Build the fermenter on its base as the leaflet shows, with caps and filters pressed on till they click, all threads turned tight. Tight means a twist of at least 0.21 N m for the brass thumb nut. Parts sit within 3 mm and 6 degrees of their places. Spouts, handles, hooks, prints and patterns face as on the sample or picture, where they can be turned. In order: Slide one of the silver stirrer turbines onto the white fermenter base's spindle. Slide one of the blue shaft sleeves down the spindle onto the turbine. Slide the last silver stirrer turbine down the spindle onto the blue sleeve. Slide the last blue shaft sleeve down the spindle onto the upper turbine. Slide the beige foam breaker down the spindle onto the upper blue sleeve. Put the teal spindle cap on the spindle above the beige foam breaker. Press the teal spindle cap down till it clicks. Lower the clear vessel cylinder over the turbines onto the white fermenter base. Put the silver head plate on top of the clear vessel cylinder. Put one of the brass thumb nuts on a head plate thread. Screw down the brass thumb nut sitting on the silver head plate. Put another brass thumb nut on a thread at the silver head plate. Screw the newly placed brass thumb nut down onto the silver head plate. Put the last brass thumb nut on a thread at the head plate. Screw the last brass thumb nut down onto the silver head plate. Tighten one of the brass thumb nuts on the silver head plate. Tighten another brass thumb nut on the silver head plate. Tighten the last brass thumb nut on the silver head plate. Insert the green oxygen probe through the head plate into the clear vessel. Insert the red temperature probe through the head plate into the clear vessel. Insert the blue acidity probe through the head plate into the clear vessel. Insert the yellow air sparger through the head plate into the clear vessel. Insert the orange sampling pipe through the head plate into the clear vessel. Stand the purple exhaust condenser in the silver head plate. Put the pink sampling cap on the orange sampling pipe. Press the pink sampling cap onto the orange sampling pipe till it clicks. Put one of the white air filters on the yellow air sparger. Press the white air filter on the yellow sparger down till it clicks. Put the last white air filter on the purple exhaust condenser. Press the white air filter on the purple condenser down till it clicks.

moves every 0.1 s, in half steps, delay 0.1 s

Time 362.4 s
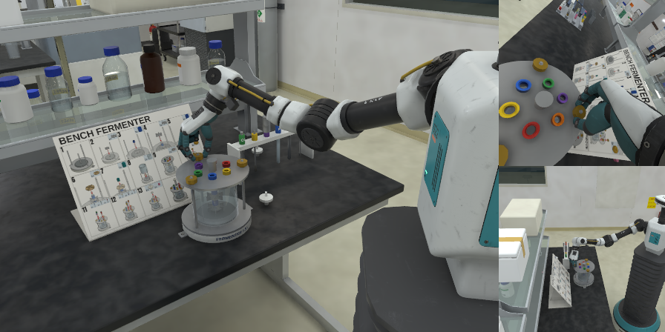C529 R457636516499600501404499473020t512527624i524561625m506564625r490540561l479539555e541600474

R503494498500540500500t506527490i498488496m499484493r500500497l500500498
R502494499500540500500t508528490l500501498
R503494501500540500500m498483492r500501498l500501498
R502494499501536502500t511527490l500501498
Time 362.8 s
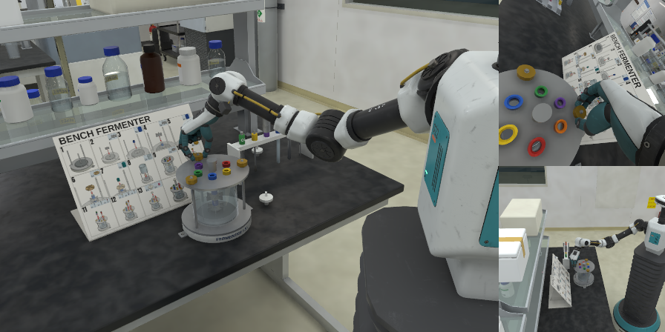C529 R457636516499600500400499498018t509528623i525560625m506564626r491540558l479540553e545606473

R502494499501528502500
R502494499500520500500t514526491m500483492r499501499l500501499
R503494501500516500500
R503494501500514500500t517526491i496489496r499501499
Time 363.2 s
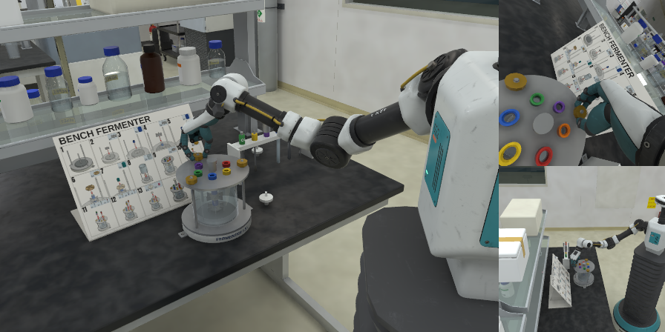C529 R457636516498600500401498513018t507529623i526559625m506564625r490541557l478541551e547608472

R503494501502514499500
R503494501502516499500t518527490r500502499
R503496498500498500500
Rt520527490i496489495m499481491
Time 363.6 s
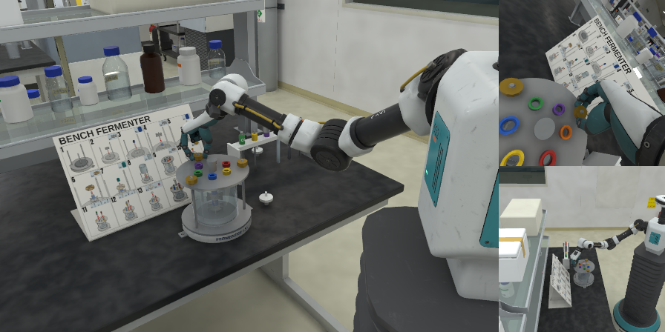C529 R457636516498600501402498518018t507529623i525559625m506565626r490543556l478542551e547609471

R502496499
hold
Rt519528489
Rt514520494i497492497m499486494
R504496500t504506499i499498499m500496499
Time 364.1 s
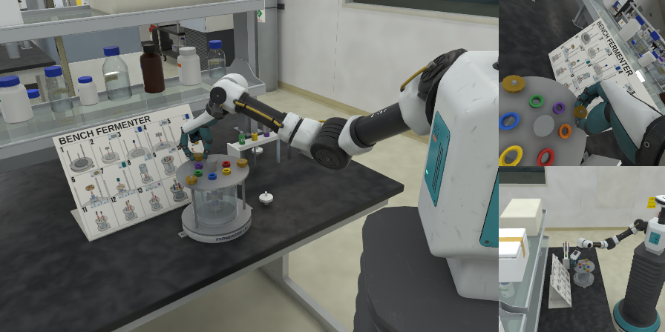C529 R457636516498600500401498515019t510528623i525560624m507564626r490543556l478542551e547609471

R505496501t499499500i500501500m500501500
R505496501t500497500i500503500m500503500
Rt501495500i500506500m500504499
Rt504492500i499511500m500507499r500499502l500499504
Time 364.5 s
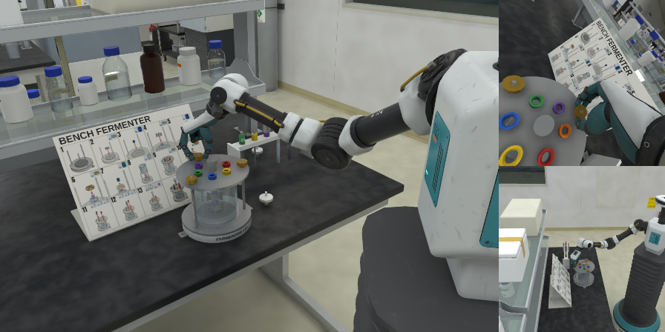C529 R458636516498600500401498516026t509525624i526564625m507568626r490543556l478542551e547609472

R503492498t504495500i498511500r500498506l500499503
R502472496t504498501i498507501m500502500r500499504l501498506
R504452495500498500500i499501500r500499506l501499504
R512440493500488500500t502501500i500498500r500499505l500500503
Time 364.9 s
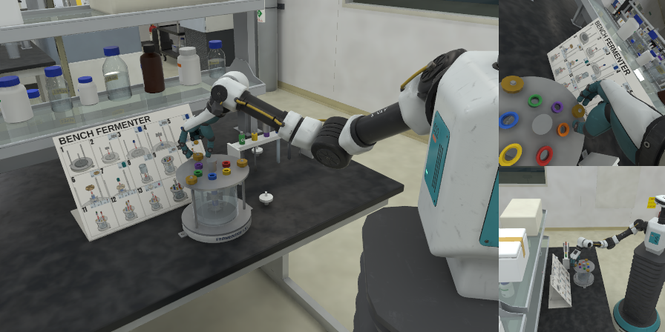C529 R458632517498600500401498516038t513520624i524574625m507573625r490541561l479539557e547608473

R523446488499476498500t501501500i500498500r500498503l500500502
R534460486501466497500r500500502
R539474483501460497500r500500501
R542486481501458497500l501500501
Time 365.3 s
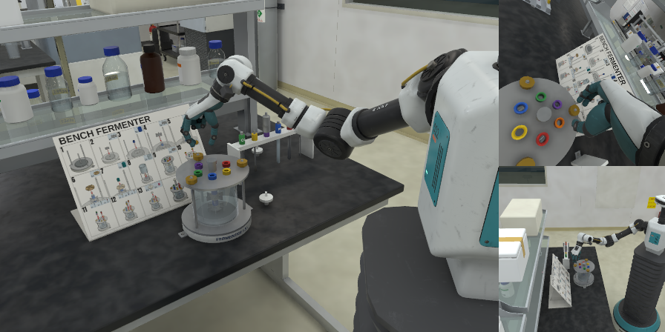C529 R464624514500600501400500495036t514521624i524572625m507572625r490540565l478539559e551604478

R543490483499458498500
R543492483499460498500
R543494483499460498500
R542496481499458498500
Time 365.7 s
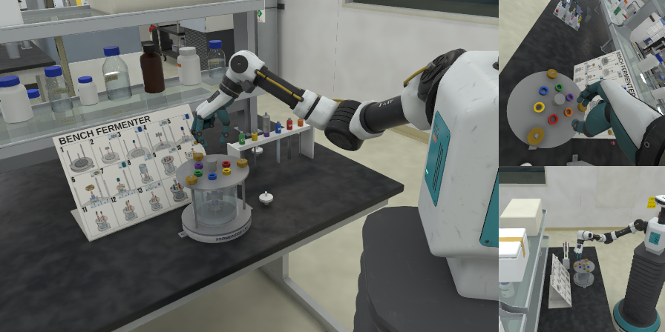C529 R471623512501600501404501470036t514521624i524572625m507572625r490540566l479539559e556602482

R543496483499458498500
R543498483498458501500
R543498483498458501500
R543502483498460501500
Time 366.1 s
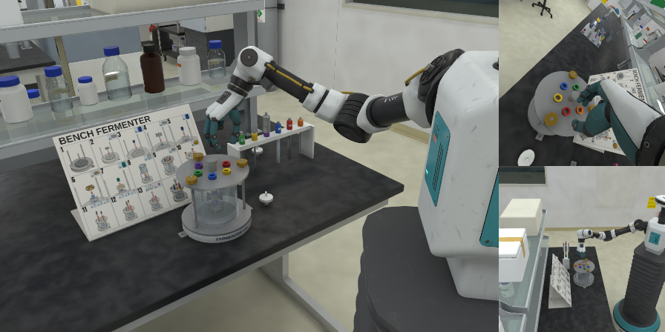C529 R480623508500600500419501441036t514521624i524572625m507572625r490540566l479539559e564598487

R542504481500462500500
R539508483500464500500
R532514487500470500500
R525520492498476501500
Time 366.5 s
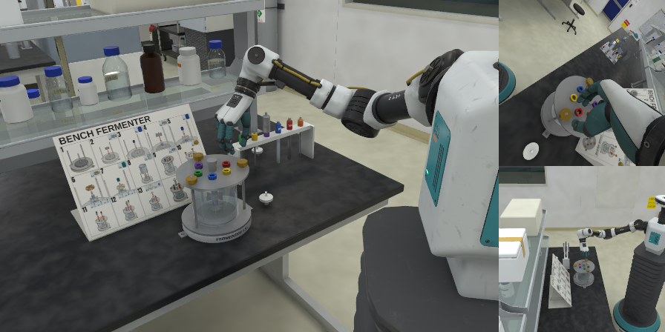C529 R488625506500600500436500423036t514521624i524572625m507572625r490540566l479539559e568597489

R518524491498484501500
R510516494500492500500
hold
hold
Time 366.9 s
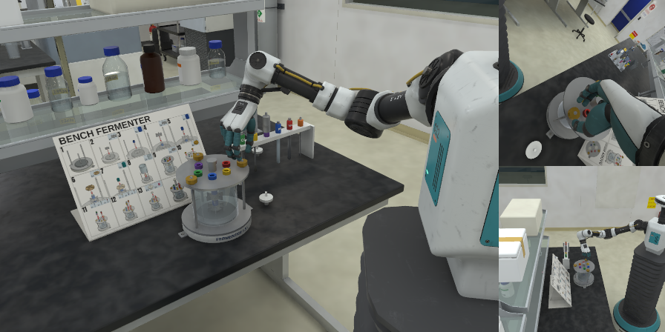C529 R490629505500600500442500418036t514521624i524572625m507572625r490540566l479539559e569597489

hold
hold
R501496497
R499496498
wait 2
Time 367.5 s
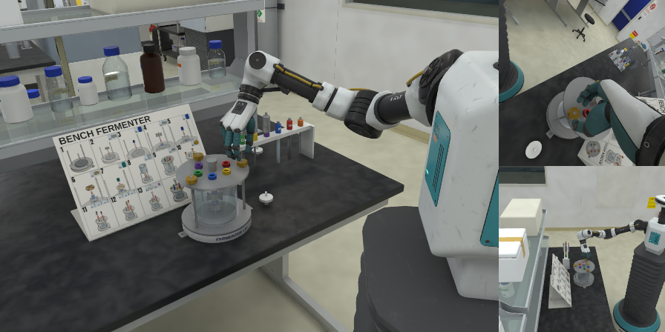C529 R490629505500600500442500418036t514521624i524572625m507572625r490540566l479539559e568598489

hold
R503506498500498500500
R503514498
R502520496
R501520497
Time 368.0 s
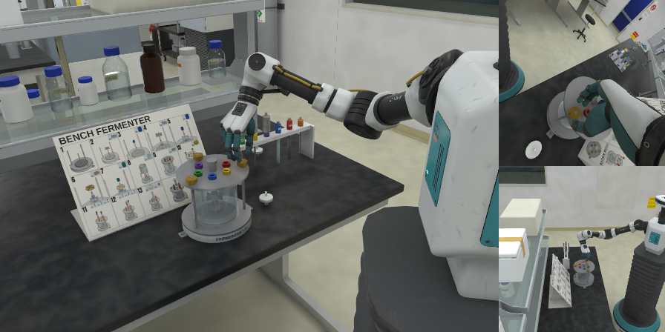C529 R490631505500600500443500418036t514521624i524572625m507572625r490540566l479539559e568599488

R501518497
R501516497
hold
R502502496
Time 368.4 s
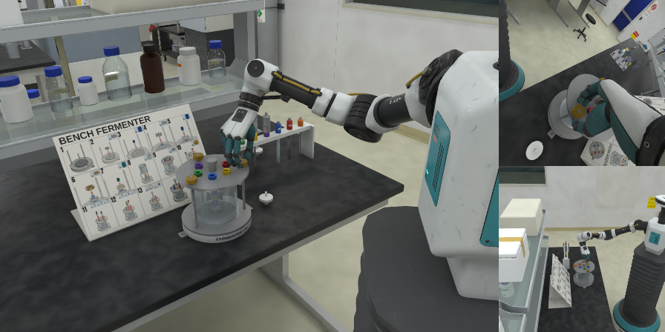C529 R490635505500600500443500418036t514521624i524572625m507572625r490540566l479539559e568600487

hold
hold
hold
Rt501505500i500495500m499495500
hold
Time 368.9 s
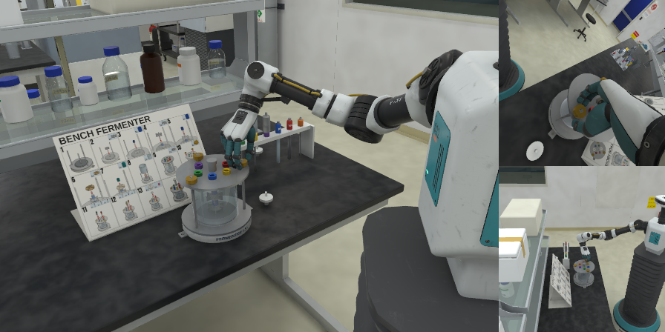C529 R490636505500600500443500418035t514521624i524572625m507572625r490540566l479539559e569600487

Ri500495500m500495500
Rt500504500i500495500m500495500
Ri500495500m500495500
Rt500499500i500499500m500499500
